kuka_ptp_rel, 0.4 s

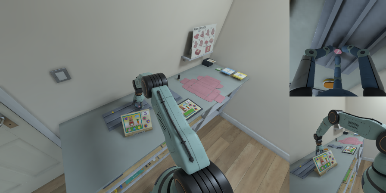R joints 15 62 63 1 50 -15, 615 -167 30, 0 0 -100, 100 -1 0, 26, tips 0 -22 146, 18 10 146, -18 10 146. Torso joints 312. Base. Camera 38 164 769, 60 -41 -68, -56 -83 0

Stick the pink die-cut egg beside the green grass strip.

PTP_REL {A1 -0.02, A2 0.07, A3 -0.06, A4 0.00, A5 -0.01, A6 0.02}
GRIP(18.4)
SET_thumb({thumb_x 0.0, thumb_y 4.0, thumb_z 0.3})
SET_index({index_x -2.9, index_y -2.0, index_z -0.5})
SET_middle({middle_x 4.5, middle_y -2.8, middle_z 0.1})
